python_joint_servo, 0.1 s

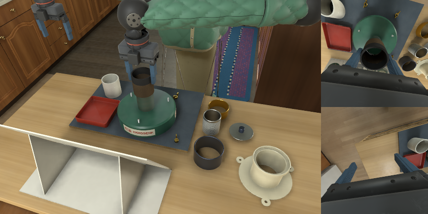R joints 124 66 -105 114 -71 99 -133, 652 -387 225, 0 0 -100, 0 100 0, 110. L joints 109 29 -94 95 -74 93 -115, 788 34 192, 1 0 -100, 0 100 0, 68. Torso joints 515. Camera 1367 336 663, -67 -29 -68, -34 94 -6
right.servo_j([2.169, 1.154, -1.840, 1.989, -1.246, 1.727, -2.313])
right.gripper.move(0.110)
left.servo_j([1.894, 0.512, -1.648, 1.655, -1.295, 1.619, -2.002])
left.gripper.move(0.068)
torso.move(0.515)

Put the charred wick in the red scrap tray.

right.servo_j([2.169, 1.153, -1.840, 1.987, -1.246, 1.728, -2.315])
left.servo_j([1.912, 0.473, -1.640, 1.614, -1.274, 1.635, -2.002])
left.gripper.move(0.058)
torso.move(0.514)
